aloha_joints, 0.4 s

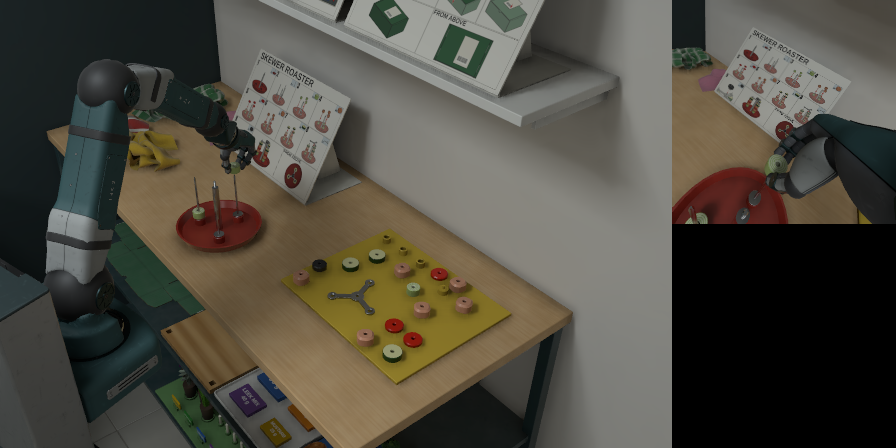R joints -15 24 105 10 27, 634 187 169, 3 29 -96, 99 -10 0, 22, tips 15 28 124, 23 66 125, 7 64 125. Torso joints 659. Base. Camera -461 -941 1081, 66 49 -57, 60 -80 0
[-0.267, 0.413, 1.841, 0.183, 0.469, 0.23, 0.015, 0.028, 0.124, 0.023, 0.066, 0.125, 0.007, 0.064, 0.125, 0.659, 0.000, 0.000, 0.000]

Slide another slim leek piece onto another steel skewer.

[-0.266, 0.427, 1.855, 0.154, 0.470, 0.07, 0.016, 0.033, 0.123, 0.024, 0.062, 0.125, 0.007, 0.063, 0.124, 0.659, 0.000, 0.000, 0.000]
